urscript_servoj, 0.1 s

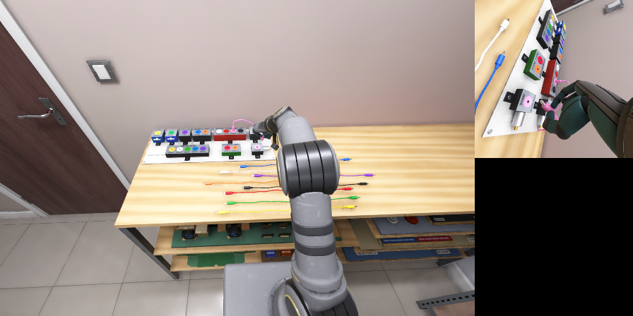R joints -18 31 -26 89 59 32 -109, 630 22 120, 39 -31 -87, 57 82 -4, 2, tips 15 28 91, 16 48 92, 5 38 53. Torso joints 548. Base. Camera 20 156 645, 68 -3 -73, -4 -100 0
servoj([-0.3076, 0.5401, -0.4478, 1.5489, 1.0285, 0.5600, -1.9020])
rq_move(250)
set_thumb([0.015, 0.028, 0.091])
set_index([0.016, 0.048, 0.092])
set_middle([0.005, 0.038, 0.053])
set_torso([0.548])
set_base([0.000, 0.000, 0.0000])

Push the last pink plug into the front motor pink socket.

servoj([-0.4907, 0.5068, -0.6215, 1.6252, 0.9024, 0.2799, -1.6754])
rq_move(255)
set_thumb([0.016, 0.036, 0.087])
set_index([0.016, 0.042, 0.089])
set_middle([0.005, 0.037, 0.053])
